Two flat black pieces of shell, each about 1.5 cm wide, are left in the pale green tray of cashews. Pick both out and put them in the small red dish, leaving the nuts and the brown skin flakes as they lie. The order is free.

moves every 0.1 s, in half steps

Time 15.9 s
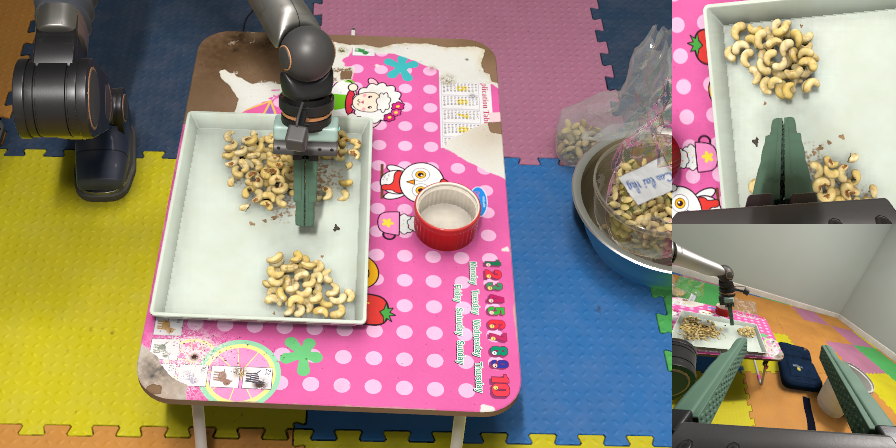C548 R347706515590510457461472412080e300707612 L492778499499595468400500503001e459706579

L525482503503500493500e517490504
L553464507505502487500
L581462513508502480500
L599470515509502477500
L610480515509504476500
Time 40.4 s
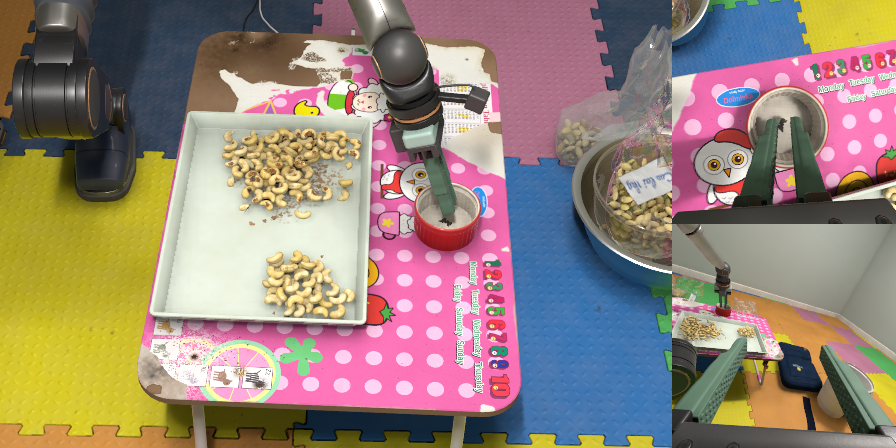C548 R347706515590510457461472412080e300707612 L541778506533592480485484402014e488678565

L484432510500500500540
L477420515500500502540
L467422519502500502540
L464438522502500502540
L469456519501500504539
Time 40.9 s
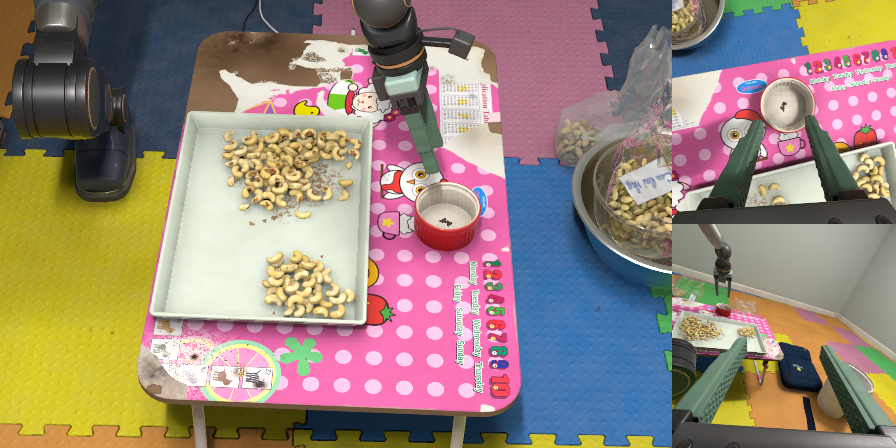C548 R347706515590510457461472412080e300707612 L533758510533593481484486402050e498653571

L476468513
L486482509500498502500
hold
hold
hold
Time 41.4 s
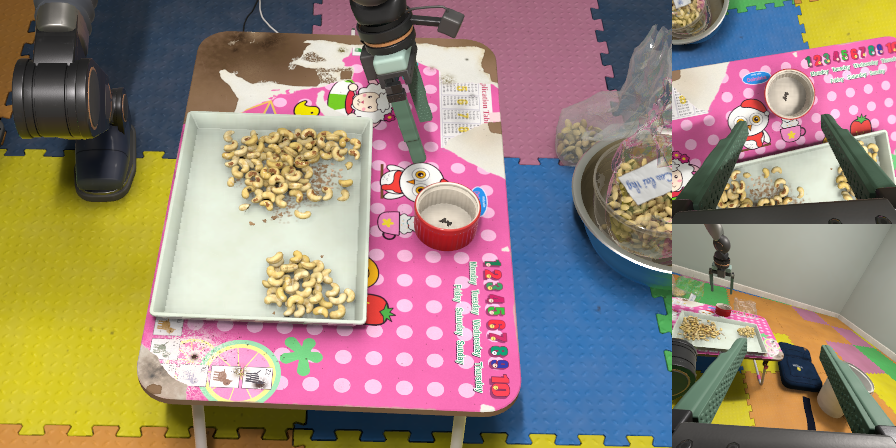C548 R347706515590510457461472412080e300707612 L530753512531593481485485402080e499643568

hold
hold
hold
hold
hold
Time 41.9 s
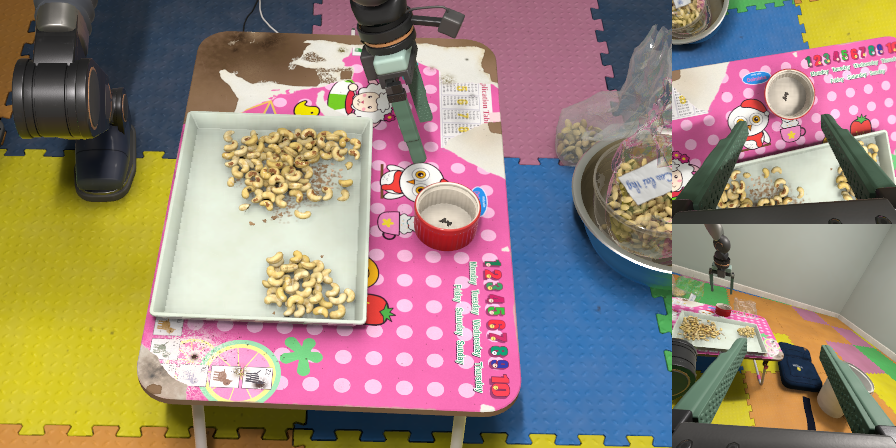C548 R347706515590510457461472412080e300707612 L530753512531593481485485402080e499643568

hold
hold
hold
hold
hold
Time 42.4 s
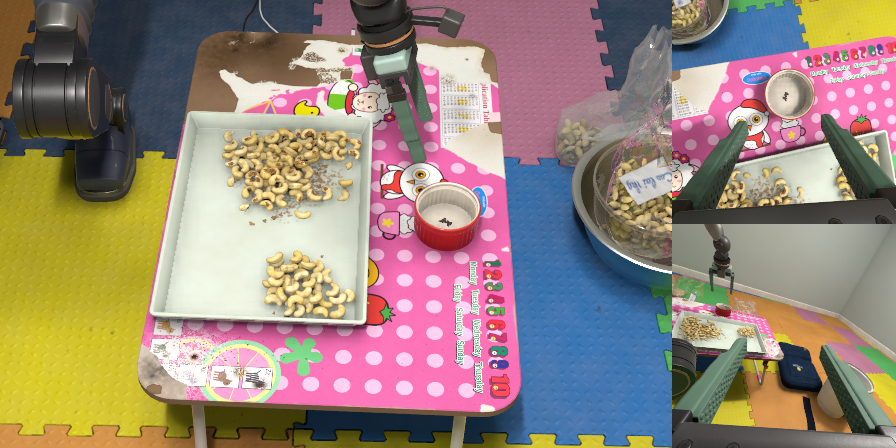C548 R347706515590510457461472412080e300707612 L530753512531593481485485402080e499643568

done
